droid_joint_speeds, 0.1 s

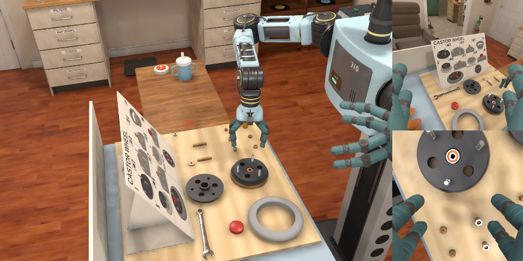R joints 80 44 -91 123 77 -78 97, 380 -76 102, 6 16 -99, 96 -29 1, 76, tips 19 -46 131, 19 46 131, -19 46 131, -19 -47 131. L joints -4 48 72 134 -68 91 -90, 334 345 445, 78 -56 -27, -55 -83 11, 112, tips 19 66 131, 19 -66 131, -19 -66 131, -19 66 131. Torso joints 740. Base. Camera 721 883 942, -14 -78 -62, -98 21 -4

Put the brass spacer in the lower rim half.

[-0.21, 1.33, -0.01, 0.51, -0.12, 0.71, -0.42, 0.52, 0.000, 0.036, -0.001, 0.000, -0.033, -0.001, 0.000, -0.043, -0.001, 0.000, 0.032, -0.001, 0.01, 0.03, -0.01, -0.02, 0.00, -0.01, 0.01, 0.00, 0.000, 0.000, 0.000, 0.000, 0.000, 0.000, 0.000, 0.000, 0.000, 0.000, 0.000, 0.000, -0.006, 0.000, 0.000, 0.00]
